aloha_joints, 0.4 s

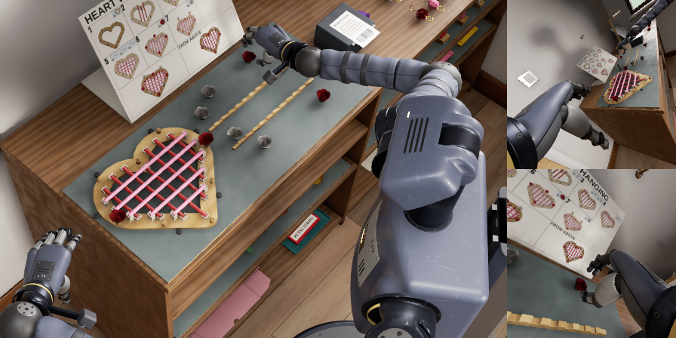R joints -37 54 26 94 -4 -32 74, 408 -694 67, 34 -33 -88, 64 -60 48, 40, tips 15 19 125, 23 74 126, 7 74 125, -10 40 66, -22 39 60. L joints 71 18 -46 45 108 -82 -70, 660 70 247, -2 -40 -91, -5 91 -40, 96, tips 15 12 123, 21 -106 124, 4 -106 125, -13 -107 122, -28 -104 102. Torso joints 708. Camera 296 711 1621, 3 -56 -83, -99 -14 5
[1.238, 0.313, -0.807, 0.781, 1.884, -1.423, -1.217, 1.00, 0.015, 0.012, 0.123, 0.021, -0.106, 0.124, 0.004, -0.106, 0.125, -0.013, -0.107, 0.122, -0.028, -0.104, 0.102, -0.640, 0.949, 0.449, 1.632, -0.070, -0.555, 1.300, 0.41, 0.015, 0.019, 0.125, 0.023, 0.074, 0.126, 0.007, 0.074, 0.125, -0.010, 0.040, 0.066, -0.022, 0.039, 0.060, 0.708]

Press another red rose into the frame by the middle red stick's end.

[1.238, 0.313, -0.807, 0.781, 1.884, -1.423, -1.217, 1.00, 0.015, 0.012, 0.123, 0.021, -0.106, 0.124, 0.004, -0.106, 0.125, -0.013, -0.107, 0.122, -0.028, -0.104, 0.102, -0.551, 0.934, 0.381, 1.545, -0.104, -0.510, 1.299, 0.41, 0.015, 0.020, 0.125, 0.023, 0.074, 0.126, 0.007, 0.074, 0.126, -0.010, 0.041, 0.065, -0.021, 0.039, 0.060, 0.708]
